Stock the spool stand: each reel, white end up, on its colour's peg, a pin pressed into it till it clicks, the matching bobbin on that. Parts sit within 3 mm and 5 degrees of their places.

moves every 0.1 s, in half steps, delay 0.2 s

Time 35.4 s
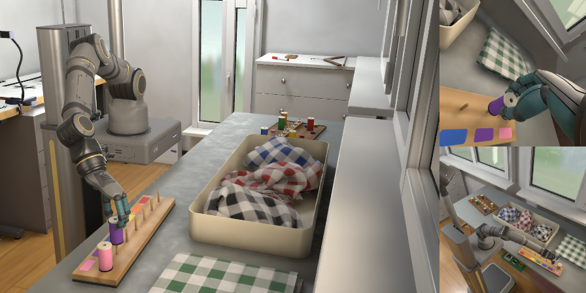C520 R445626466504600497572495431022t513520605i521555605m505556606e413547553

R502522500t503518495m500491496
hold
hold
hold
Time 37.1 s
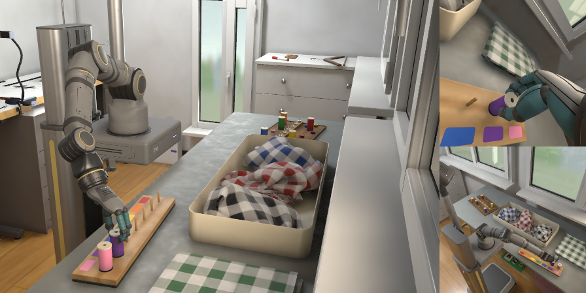C520 R445633466504600497572495431027t513518605i521557605m505557605e412550552

R502474500t500492500i500510500m500510500
R503446503500496500500t500495500
R515414514500490500500
R528394528500480500500
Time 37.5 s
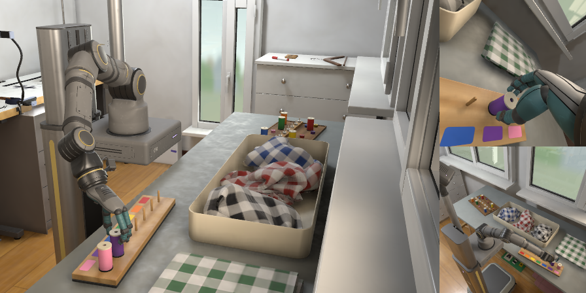C520 R445631466504600497573495431045t513510605i521567606m505568606e413548553

R551396552500474500500
R570412573500472500500t500501500
R588440592502470500500
R598462603502470500500
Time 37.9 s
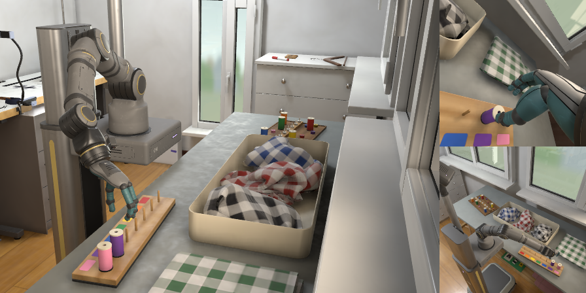C520 R450615471504600497579495439048t513509605i521569605m505569605e414538559

R601480606502470500500
R603490608500470500500
R603496608500470500500i499500500
R603498608500470500500
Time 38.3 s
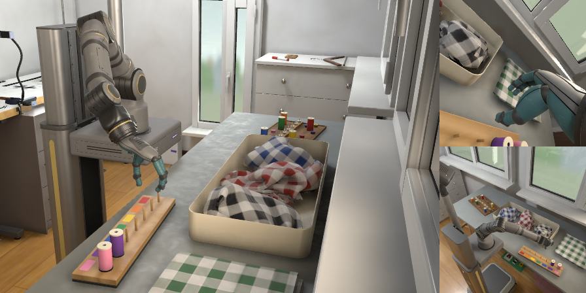C520 R465609488504600498588495453047t513510605i521569605m505569605e417529566

R603500606502470500500
R603500606502470500500
R601500608502470500500
R600500610500470500500
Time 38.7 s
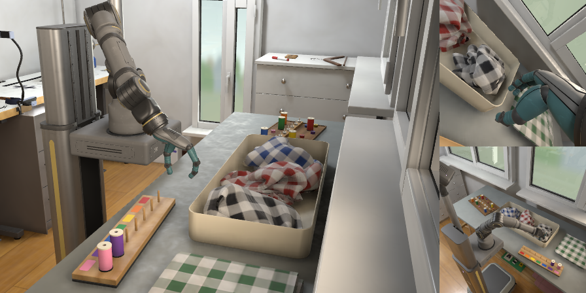C520 R482608505505600498595495469047t513510605i520569605m505569605e421524571

R598500611500470498500
R595500614500470498500
R591500615502470500500
R588500619502470500500
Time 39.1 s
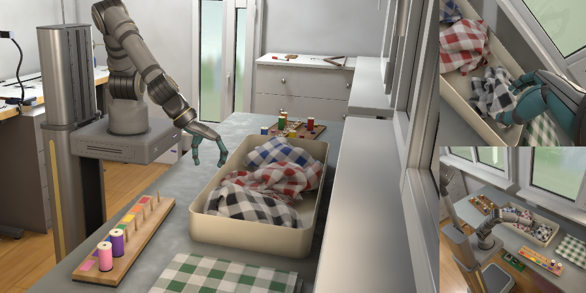C520 R498608523505600499599495485047t513510605i520569605m505569605e426522574

R585500620500470500500
R581500623500470500500
R578500627500470500500
R573500630500470500500
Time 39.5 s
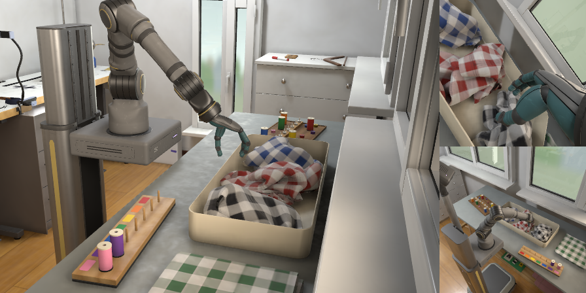C520 R513608543505600500600495502047t513510605i520569605m505569605e431520577

R568500632500470498500
R564500633500470498500
R557498636502470499500
R554498637502470500500
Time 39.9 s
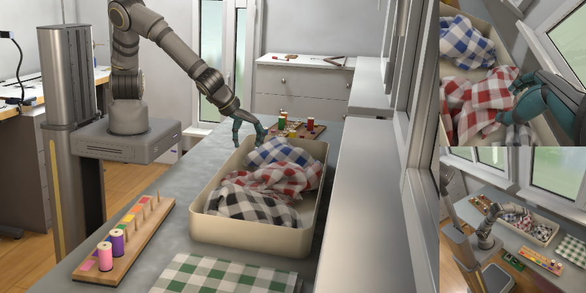C520 R524609564505600501598495519047t513510605i520569605m505569605e437520579

R550500638500470500500
R546500639500470500500
R539500642500470500500
R534498643500470500500
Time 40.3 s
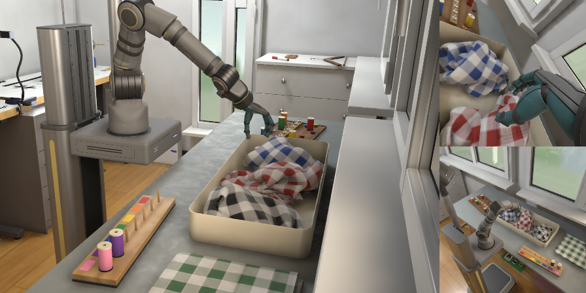C520 R533609587504600502593495535047t513510605i520569605m505569605e444520583

R530500644500470500500
R526500645502470500500
R521500646502470499500
R519500645502470499500
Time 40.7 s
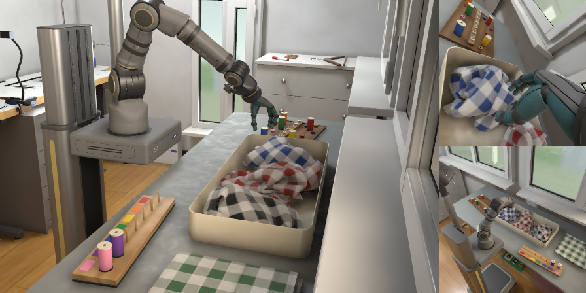C520 R539609610504600502586496551047t513510605i520569605m505569605e451520588

R517500646500470498500
R517500646500470500500
R517498646500470500500
R517500646500470500500
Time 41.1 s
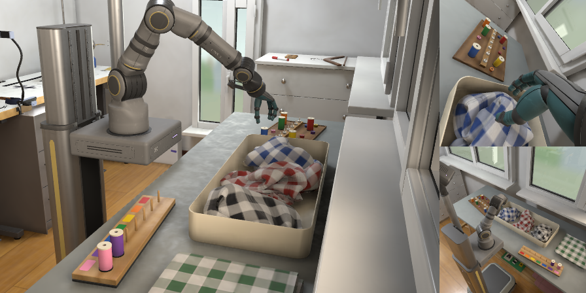C520 R542609634504600503576495565047t513510605i520569605m505569605e460523594

R516504644500470500500
R516510644500470498500
R514522642502470499500
R514538635502472499500
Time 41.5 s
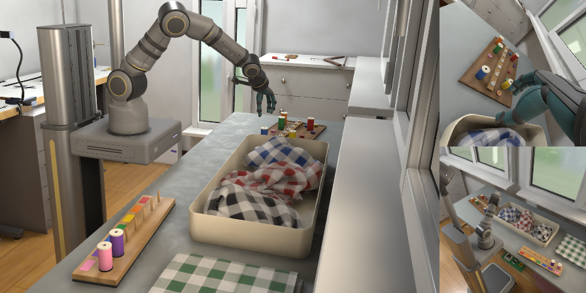C520 R544609659503600503564496577047t513510605i520569605m505569605e469527603

R511564620502472500500
R510586599500472500500
R508592568500476498500
R503584536500484498500
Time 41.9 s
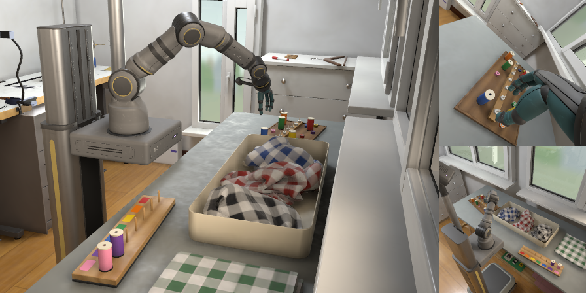C520 R546616681502600504551495586047t513510605i520569605m505569605e479538613

R501554513
R500528502
hold
hold
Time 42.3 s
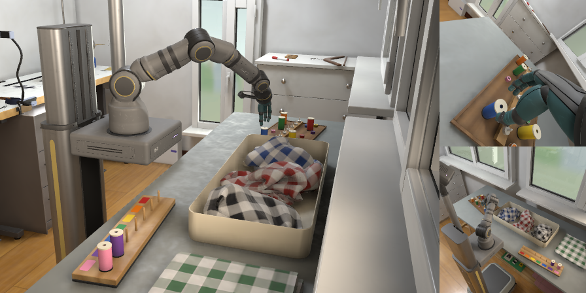C520 R547629687502600504542495590047t513510605i520569605m505569605e484547616

hold
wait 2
R499496496
hold
R497496495
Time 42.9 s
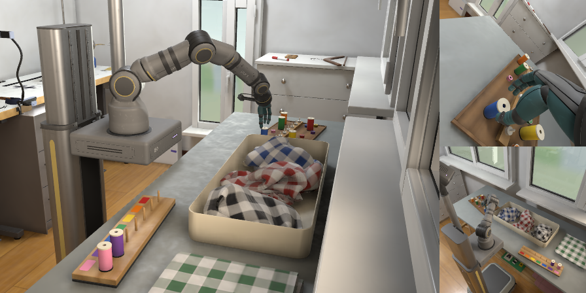C520 R547629687502600505543495590047t513510605i520569605m505569605e484547616

R499496498500498500500
R499498498
hold
hold
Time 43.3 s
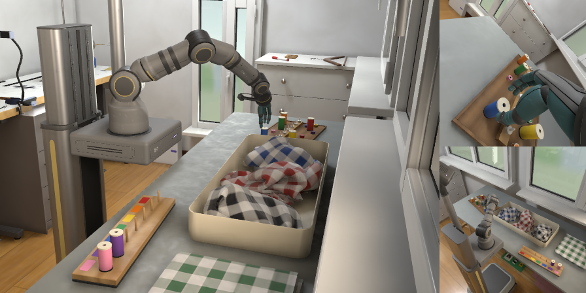C520 R547629687502600504542495591047t513510605i520569605m505569605e484547616

R503514497t500501500i500498500m500497500
R505528495502502500500t500504500i500495500m500495500
R505536495t500505500m500495500
R503532497i500495500m500495500
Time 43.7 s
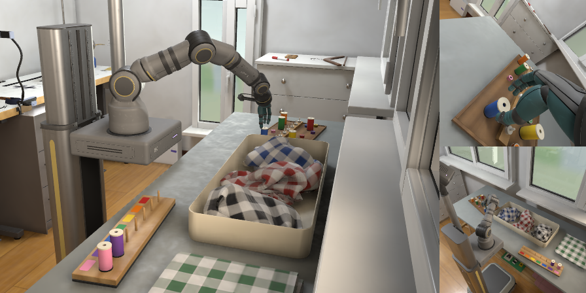C520 R547631687502600505542495591044t513511605i520567605m505567606e485548616

R500520498t500505500i500495500m500495500
Rt500505500i500495500m500495500
Rt500505500i500495500m500495500
Rt500505500i500494500m500495500
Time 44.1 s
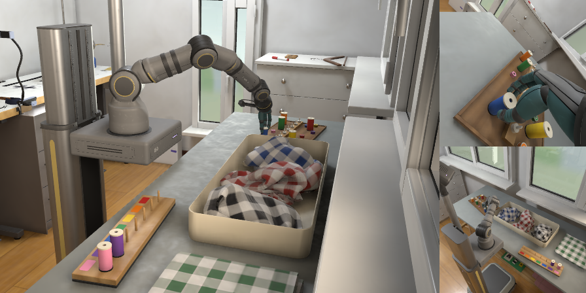C520 R548635687502600505543495590032t513516605i520561606m505561605e486551615

Rt499505500i500494500m500494500
Rt499501500i500494500m500494500
Rt500506499i500498499m500498499
R500496498t501513497i500497499m500496498
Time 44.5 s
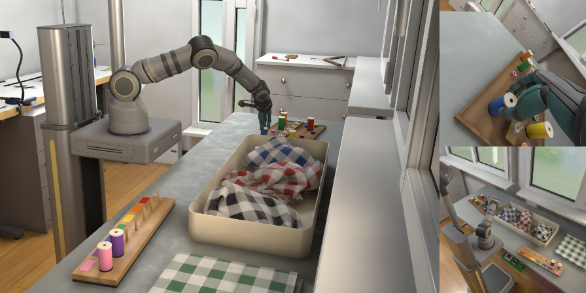C520 R548635687502600505543495590025t513518605i520555606m505556606e486551615

R500476498t502520495i499495498m500494497
R500448498t502518495i499493498m500493497
R499412496500504500500t502518494i499491497m499490496
R499384489500510500500t501518495
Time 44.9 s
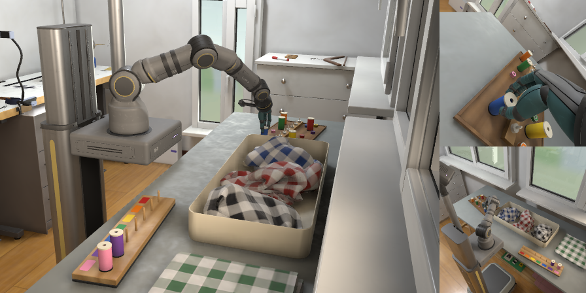C520 R548633687502600505543495590023t513521605i520556606m506557606e486549615

R497370472500516500500
R494370451500522500500
R491386421500526500500
R489406396500526500500
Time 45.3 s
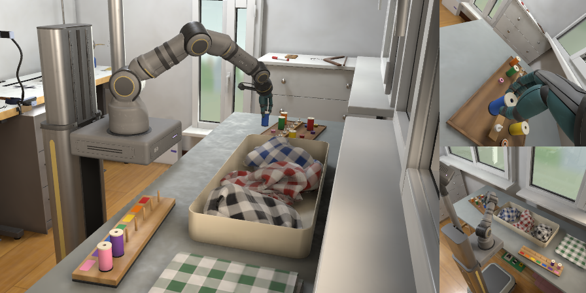C520 R548613684502600505549494587022t513521605i520555605m505556605e478537614

R486432375500526500500
R484456364500526500500
R482476357500528502500
R483488354500528502500
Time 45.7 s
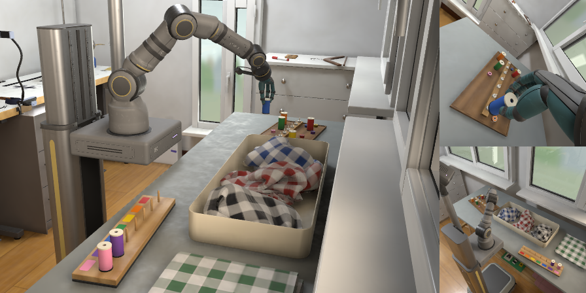C520 R546600665504600505562494579022t513521605i520555605m505556605e467525605

R483496354500528502500
R483498352500526500500
R483500354500526500500
R483500352500526502500
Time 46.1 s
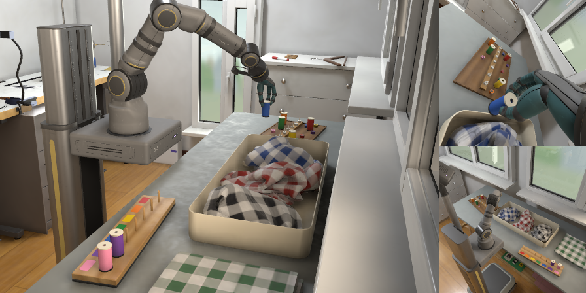C520 R543599642504600504573494568022t513521605i520555605m505556605e457520598

R481500353500526502500
R479500353500526502500
R477500354500528500500
R472500355500528500500
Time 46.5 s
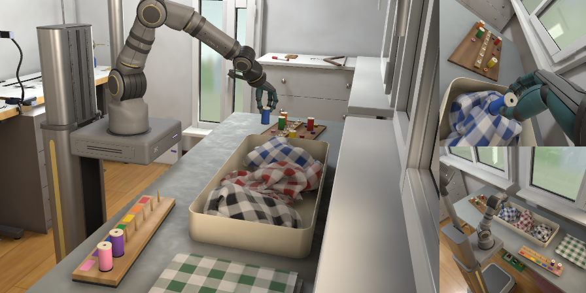C520 R540599618504600504582494556022t513521605i520555605m505556605e449518592

R468500356500528500500
R464500357498526501500
R461500358498526501500
R454502361500526502500
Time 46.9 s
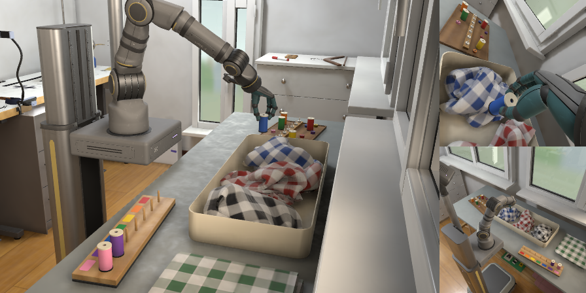C520 R536599594505600503590494543022t513521605i520555605m505556605e443517589

R450500362500528500500t502518495i498491498m500491497
R445500365500528500500
R438500367500528500500
R434500368500528500500
